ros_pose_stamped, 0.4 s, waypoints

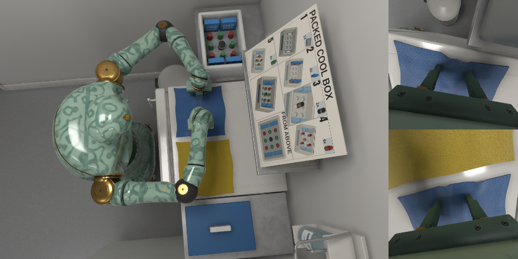R 512 21 16, 1 0 -100, -100 -1 -1, 56. L 513 197 16, -1 0 -100, 100 0 -1, 56. Base. Camera 470 -246 1277, 1 21 -98, 100 -5 0
right_pose: {position: {x: 0.5120, y: 0.0211, z: 0.0160}, orientation: {x: -0.711, y: 0.703, z: -0.005, w: 0.003}}
right_gripper: {position: 0.0558}
left_pose: {position: {x: 0.5131, y: 0.1967, z: 0.0160}, orientation: {x: -0.707, y: -0.707, z: 0.002, w: 0.001}}
left_gripper: {position: 0.0555}
base: {forward: 0.0000, left: 0.0000, turn_left: 0.000}

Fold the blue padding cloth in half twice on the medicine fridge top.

right_pose: {position: {x: 0.5117, y: 0.0212, z: 0.0138}, orientation: {x: -0.714, y: 0.700, z: -0.006, w: 0.002}}
right_gripper: {position: 0.0703}
left_pose: {position: {x: 0.5134, y: 0.1965, z: 0.0137}, orientation: {x: -0.703, y: -0.711, z: 0.000, w: 0.002}}
left_gripper: {position: 0.0714}
base: {forward: -0.0002, left: 0.0003, turn_left: 0.000}
